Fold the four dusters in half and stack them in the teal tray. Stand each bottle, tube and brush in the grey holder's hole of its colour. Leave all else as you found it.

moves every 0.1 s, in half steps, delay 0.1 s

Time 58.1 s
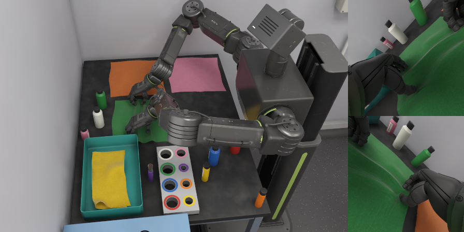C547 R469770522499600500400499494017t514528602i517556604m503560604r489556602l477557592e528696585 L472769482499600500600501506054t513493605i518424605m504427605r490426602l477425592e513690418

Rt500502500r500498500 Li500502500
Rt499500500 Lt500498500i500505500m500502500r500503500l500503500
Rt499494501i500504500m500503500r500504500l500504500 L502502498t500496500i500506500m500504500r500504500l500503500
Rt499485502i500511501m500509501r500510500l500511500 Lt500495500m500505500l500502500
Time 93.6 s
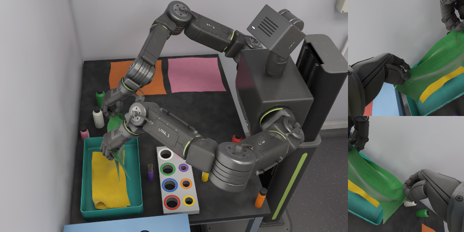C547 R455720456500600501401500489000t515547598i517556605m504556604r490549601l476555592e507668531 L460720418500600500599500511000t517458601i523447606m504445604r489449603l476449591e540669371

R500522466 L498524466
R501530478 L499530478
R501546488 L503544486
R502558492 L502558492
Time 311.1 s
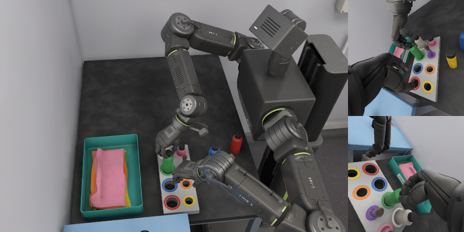C547 R502740433501600500413501450015t512524605i518551605m503554605r489547602l477549591e508670515 L518734402500600500578501437032t512483604i518439605m503438605r489438602l477436592e595701344

R502500502
R502504502
R502508502
R502512502
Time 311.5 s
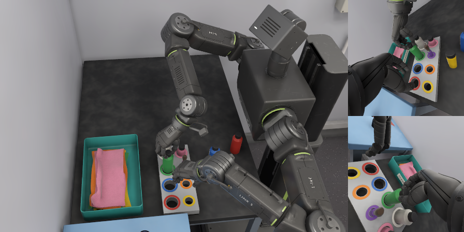C547 R502741433501600500413501450015t512524605i518551605m503554605r489547602l477549591e508671515 L518734402500600500578501437032t512483604i518439605m503438605r489438602l477436592e595701344

R502512502
R502512502
R502510502
R502510502
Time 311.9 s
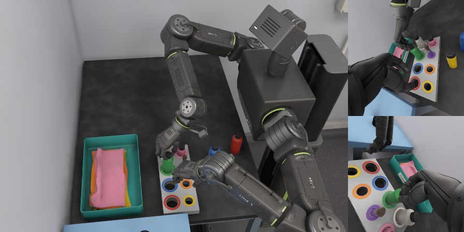C547 R502743433501600500413501450015t512524605i518551605m503554605r489547602l477549591e507672515 L518734402500600500578501437032t512483604i518439605m503438605r489438602l477436592e595701344

R500510502
R500512502
R500512502
R502510502
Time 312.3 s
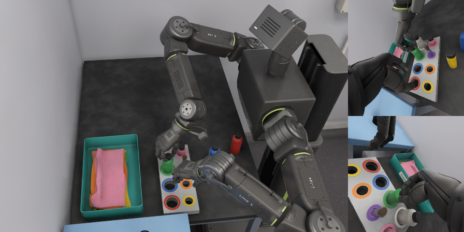C547 R502745433501600500413501450015t512524605i518551605m503554605r489547602l477549591e507673514 L518734402500600500578501437032t512483604i518439605m503438605r489438602l477436592e595701344

R502508502
hold
hold
hold
Rt501508498i499494498m500498499
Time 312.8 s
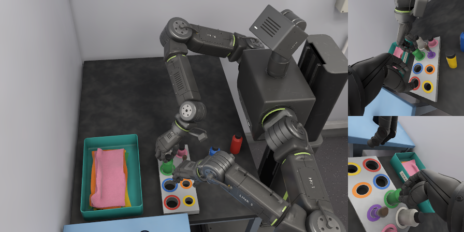C547 R502747433501600500413501450015t512524605i518551605m503554605r489547602l477549591e507674514 L518734402500600500578501437032t512483604i518439605m503438605r489438602l477436592e595701344

Rt500499500i500499500m500499500
Ri500501500m500501500r500501500l500501500
Rt500499500i500502500m500502500r500502500l500502500
Rt500499500i500502500m500503500r500503500l500503500
Rt500498500i500503500m500503500r500504500l500504500
Rt500493500i500509500m500508500r500511500l499512500
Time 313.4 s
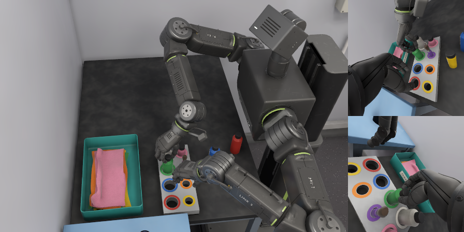C547 R502747433501600500413501450020t512522605i518554605m503556605r489549602l477551591e507674514 L518734402500600500578501437032t512483604i518439605m503438605r489438602l477436592e595701344

Rt501492500i500510500m500508500l499514500
Rr500510500l500511500
Rr500507500l501505500
hold
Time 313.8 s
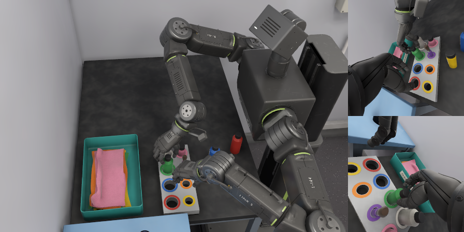C547 R502747433501600500413501450036t512515605i518563605m503564605r489560602l476565592e507674514 L518734402500600500578501437032t512483604i518439605m503438605r489438602l477436592e595701344

hold
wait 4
R502496502
R502490502
R502480502
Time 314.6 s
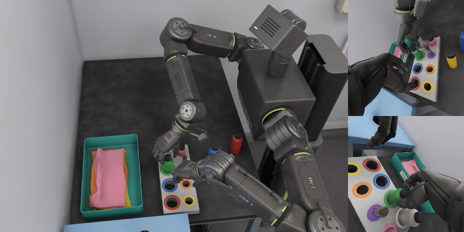C547 R502747433501600500413501450038t513514605i518564605m503565605r489565602l477567592e507674514 L518734402500600500578501437032t512483604i518439605m503438605r489438602l477436592e595701344

R502466502500500502500
R500458506
R497452510500502502500
R489456521
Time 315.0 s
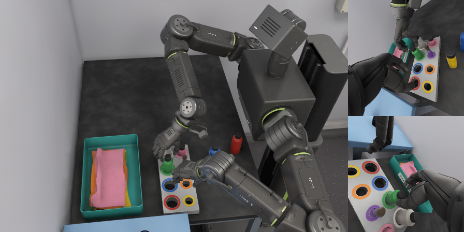C547 R502742433500600500413500450038t513514605i518564605m503565605r489565602l477567592e507671515 L518734402500600500578501437032t512483604i518439605m503438605r489438602l477436592e595701344

R476460537500504500500
R467470550500506500500
R465480556500506500500
R465488556500506500500
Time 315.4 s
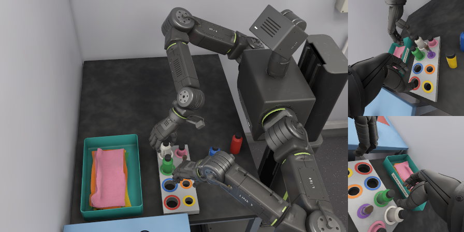C547 R498735438500600500412500452038t513514605i518564605m503565605r489565602l477567592e508668522 L518734402500600500578501437032t512483604i518439605m503438605r489438602l477436592e595701344

R467494556500506500500
R467496556500506500500
R467496556500506500500
R469496554500506500500
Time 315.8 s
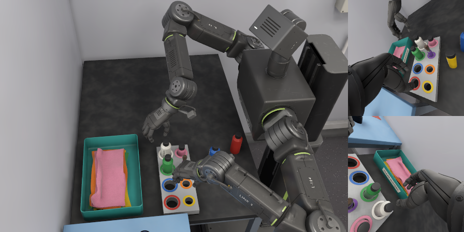C547 R493734446500600500411500455038t513514605i518564605m503565605r489565602l477567592e508668532 L518734402500600500578501437032t512483604i518439605m503438605r489438602l477436592e595701344

R471498551500506500500e508498540
R478498541e506498530
R486498529500504500500
R493498518
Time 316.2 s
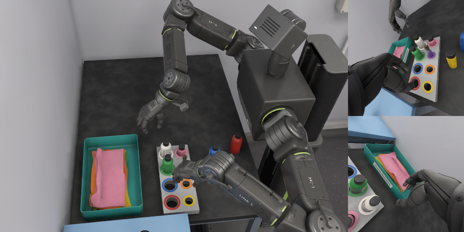C547 R486733456500600500409500458038t513514605i518564605m503565605r489565602l477567592e509668540 L518734403500600500578501437032t512483604i518439605m503438605r489438602l477436592e595701344

hold
R500500504
hold
hold
B497501500
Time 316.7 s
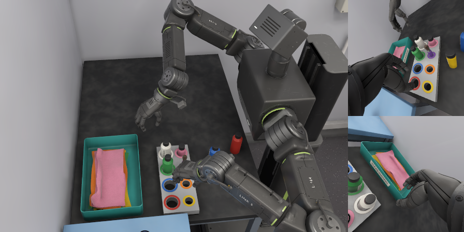C547 R485733458500600500409500459038t513514605i518564605m503565605r489565602l477567592e510668541 L518734402500600500578501437032t512483604i518439605m503438605r489438602l477436592e595701344

B488504500
B476508500
B463511500
B452514500
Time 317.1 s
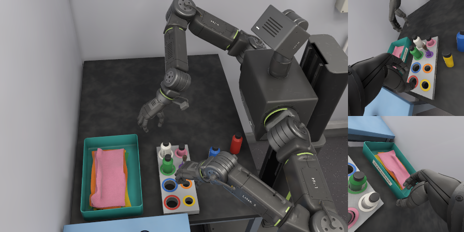C547 R489734457501600500409501459038t513514605i518564605m503565605r489565602l477567592e515668540 L522735402500600500578500437032t512483604i518439605m503438605r489438602l477436592e601701343

B445517500
B440519500
B439519500
B440519500
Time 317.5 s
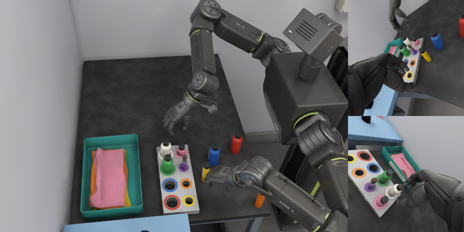C547 R513733453500600500409500459038t513514605i518564605m503565605r489565602l477567592e538668536 L546734397499600500578501437032t512483604i518439605m503438605r489438602l477436592e623701339

B445517500
B452515500
B461512500
B473508500
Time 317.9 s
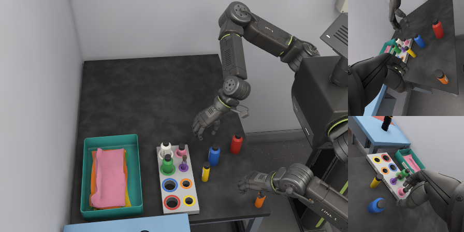C547 R538733448500600500409500459038t513514605i518564605m503565605r489565602l477567592e561668532 L570734393499600500578501437032t512483604i518439605m503438605r489438602l477436592e647701335

B487504500
hold
hold
hold
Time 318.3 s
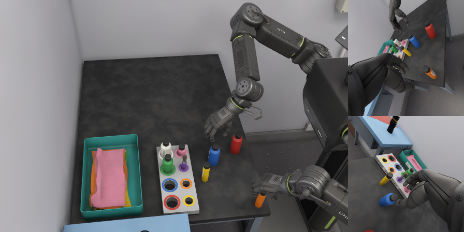C547 R545733447500600500409500459038t513514605i518564605m503565605r489565602l477567592e569668531 L578734392499600500578501437032t512483604i518439605m503438605r489438602l477436592e654701333

hold
hold
hold
hold
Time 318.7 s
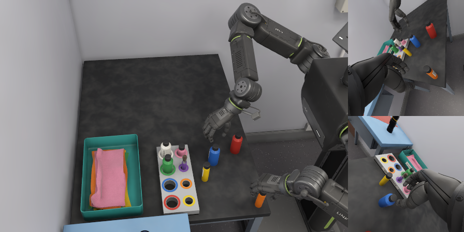C547 R545733447500600500409500459038t513514605i518564605m503565605r489565602l477567592e569668530 L577734391499600500578501437032t512483604i518439605m503438605r489438602l477436592e655701333

L502500508500504500500t500501500i500499500m500499500r500499500l500499500
R502500502 L507500516500508500500t500502500i500497500m500498500r500498500l500497500
R504502502 L511502529500514500500m500498500
R504508502 L514506539500518500500
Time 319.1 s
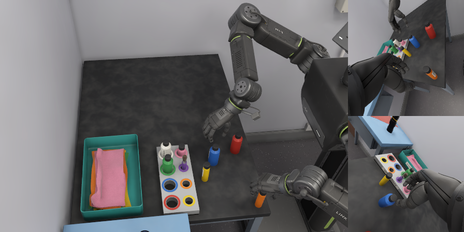C547 R544733447500600500409500459038t513514605i518564605m503565605r489565602l477567592e569668530 L577735392500600500576501436034t512484604i518437605m503437605r489437602l477435592e654701333

R502514502 L514512543500522500500
R500520502 L514518541500522500500
R502524502 L512524535500520500500
R502528502 L510528531500516500500
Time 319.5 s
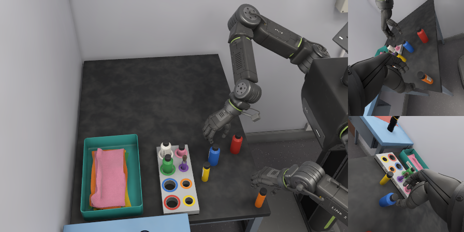C547 R544736447500600500409500459038t513514605i518564605m503565605r489565602l477567592e568669530 L579737399500600500568500427036t512485604i518436605m503436605r489436602l477434592e651699333

R502536502 L507536522500512500500
R502542502 L505542514500508500500
R502544502 L504544508
R502540500 L504540504
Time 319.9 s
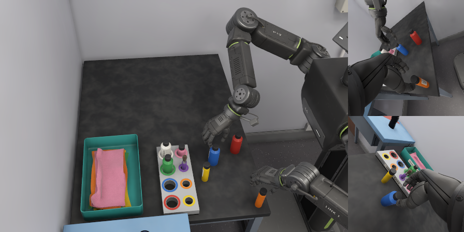C547 R544742447500600500409500459038t513514605i518564605m503565605r489565602l477567592e567673529 L580743403500600500562500421036t512485604i518436605m503436605r489436602l477434592e648698333

R502530500 L502530502
R502520502 L502520502
R502510502 L502510502
hold
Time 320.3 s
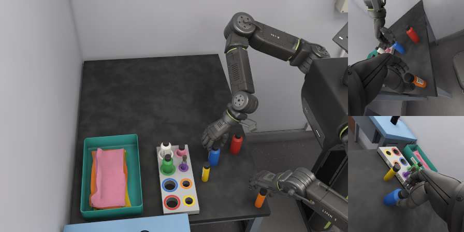C547 R544748447500600500409500459038t513514605i518564605m503565605r489565602l477567592e565676528 L581749403500600500561500421036t512485604i518436605m503436605r489436602l477434592e647699333

R502500502
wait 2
Rt500507500i500495500m500495500r500495500l500495500 Lt500495500i500505500m500505500r500505500l500503500
hold
Rt500507500i500494500m500495500l500495500 Lt500495500i500505500m500505500r500505500
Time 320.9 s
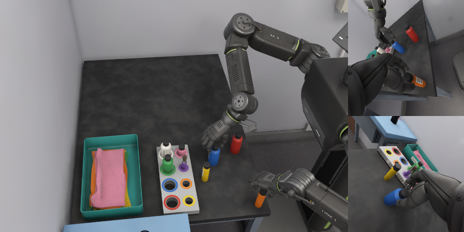C547 R544749447500600500409500459035t513515605i518563605m503564605r489563602l477565592e565677528 L581750403500600500561500421034t512484604i518437605m503437605r489437602l477434592e647699333

Rt500506500i500494500m500495500r500496500l500495500 Lt500496500i500505500m500505500r500505500l500503500
Rt500505500i500494500m500495500r500496500l500495500 Lt500496500i500505500m500505500r500505500l500503500
Rt500505500i500494500m500495500r500496500l500495500 Lt500496500i500505500m500505500r500505500l500503500
Rt500501500i500494500m500495500r500496500l500495500 Lt500496500i500505500m500505500r500505500l500504500
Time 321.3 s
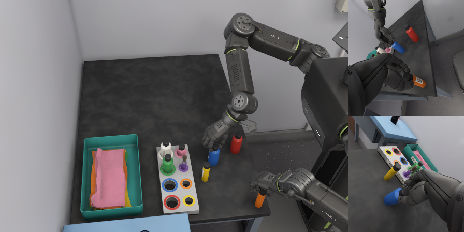C547 R544748447500600500409500459020t513523605i518555606m503557605r489557602l477558592e565677528 L581750403500600500561500421021t513478605i518444605m503444605r489444602l477438592e647699333

Ri500499500m500495500r500496500l500495500 Lt500501500i500505500m500505500r500505500l500505500
Rt500504499i499497499m500499500r500495500l500494500 Lt500496499i500502499m500501499r500505500l500507500
Rt501513497i499495498m501499499r500493500l500495500 Lt501488497i499503499m500501499l500508500
Rt501519494i499491497m501498498 Lt502480494i499506498m500502498
